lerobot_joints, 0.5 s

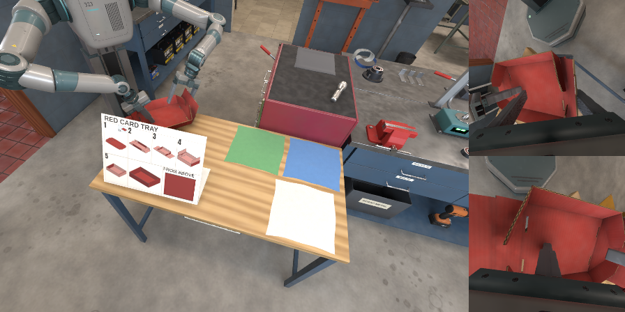R joints 85 35 -113 113 -108 48 -84, 535 -70 817, 8 34 -94, 21 91 35, 0. L joints 72 41 -86 104 95 -64 44, 554 96 868, -11 -46 -88, 20 86 -47, 106. Torso joints 726. Base. Camera 1441 -411 1650, -41 48 -78, 69 72 8
{"right_j1.pos": 84.6, "right_j2.pos": 34.9, "right_j3.pos": -112.9, "right_j4.pos": 112.9, "right_j5.pos": -107.7, "right_j6.pos": 47.8, "right_j7.pos": -83.7, "right_grip.pos": 0, "left_j1.pos": 71.8, "left_j2.pos": 41.2, "left_j3.pos": -86.4, "left_j4.pos": 103.7, "left_j5.pos": 94.5, "left_j6.pos": -64.2, "left_j7.pos": 44.1, "left_grip.pos": 83, "t1.pos": 726.1, "forward.pos": 0.0, "left.pos": 0.0, "turn_left.pos": 0.0}

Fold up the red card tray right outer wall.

{"right_j1.pos": 84.2, "right_j2.pos": 34.8, "right_j3.pos": -113.0, "right_j4.pos": 112.5, "right_j5.pos": -107.9, "right_j6.pos": 47.6, "right_j7.pos": -83.8, "right_grip.pos": 0, "left_j1.pos": 72.6, "left_j2.pos": 40.1, "left_j3.pos": -87.4, "left_j4.pos": 104.1, "left_j5.pos": 92.4, "left_j6.pos": -65.2, "left_j7.pos": 46.4, "left_grip.pos": 77, "t1.pos": 725.7, "forward.pos": 0.0, "left.pos": -0.1, "turn_left.pos": 0.0}
